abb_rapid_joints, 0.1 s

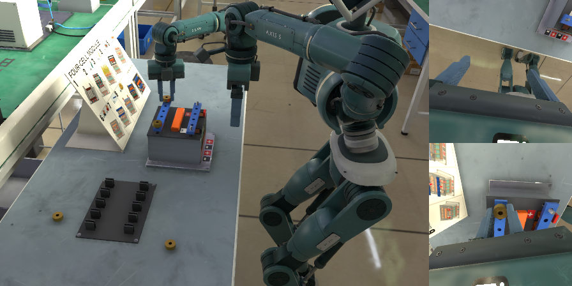R joints 89 20 -86 71 -92 93 127, 550 -89 154, 0 1 -100, -97 -26 0, 24. L joints -14 127 39 121 131 -87 47, 328 257 330, 0 0 -100, 0 -100 0, 110. Torso joints 378. Base. Camera 336 1124 824, 4 -82 -57, -100 -7 4
T_ROB_R: MoveAbsJ [88.5,19.6,-85.8,71.3,-91.8,92.6,126.6], vmax, fine, tool0;
T_ROB_R: g_MoveTo 24.3;
T_ROB_L: MoveAbsJ [-14.2,127.5,38.7,121.1,130.9,-86.7,47.5], vmax, fine, tool0;
T_ROB_L: g_MoveTo 110.0;
Set_torso [378.3];
Set_base [0.0,0.0,0.0];

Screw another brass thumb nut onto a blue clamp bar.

T_ROB_R: MoveAbsJ [88.3,19.1,-85.7,70.2,-92.0,93.3,154.6], vmax, fine, tool0;
T_ROB_R: g_MoveTo 0.3;
T_ROB_L: MoveAbsJ [-14.3,127.5,38.7,121.0,130.9,-86.7,47.5], vmax, fine, tool0;
Set_base [0.0,-0.2,0.0];
